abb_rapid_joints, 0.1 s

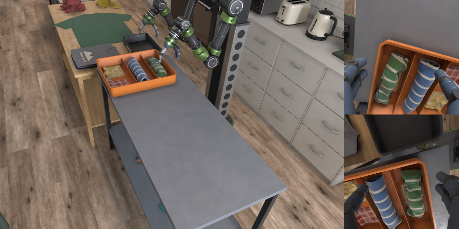R joints -12 10 137 -13 -104 -166, 479 -158 193, 7 3 -100, -99 16 -6, 118, tips 0 -68 146, 12 67 147, -12 67 147. L joints -7 8 140 -12 -105 -167, 470 191 192, 7 -3 -100, 98 21 6, 117, tips 0 68 146, 12 -67 147, -12 -67 147. Torso joints 608. Base. Camera 1133 1608 1083, -34 -67 -65, -91 41 5
T_ROB_R: MoveAbsJ [-12.3,9.5,137.2,-13.4,-104.1,-166.2], vmax, fine, tool0;
T_ROB_R: g_MoveTo 117.7;
T_ROB_R: Set_thumb [0.0,-68.1,145.9];
T_ROB_R: Set_index [11.5,66.6,146.8];
T_ROB_R: Set_middle [-11.5,66.9,147.1];
T_ROB_L: MoveAbsJ [-7.3,7.9,139.5,-12.0,-104.6,-167.1], vmax, fine, tool0;
T_ROB_L: g_MoveTo 117.4;
T_ROB_L: Set_thumb [0.0,67.7,145.7];
T_ROB_L: Set_index [11.5,-66.9,146.5];
T_ROB_L: Set_middle [-11.5,-66.7,147.0];
Set_torso [607.6];
Set_base [0.0,0.0,0.0];

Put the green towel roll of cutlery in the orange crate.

T_ROB_R: MoveAbsJ [-8.5,9.6,139.0,-14.5,-105.2,-167.3], vmax, fine, tool0;
T_ROB_R: g_MoveTo 123.2;
T_ROB_R: Set_thumb [0.0,-71.4,145.9];
T_ROB_R: Set_index [11.5,70.5,146.8];
T_ROB_R: Set_middle [-11.5,70.2,147.1];
T_ROB_L: MoveAbsJ [-3.2,7.7,141.2,-13.0,-105.0,-168.9], vmax, fine, tool0;
T_ROB_L: g_MoveTo 123.9;
T_ROB_L: Set_thumb [0.0,70.8,145.8];
T_ROB_L: Set_index [11.5,-70.4,146.5];
T_ROB_L: Set_middle [-11.5,-70.6,147.0];
Set_base [0.0,-0.2,0.0];
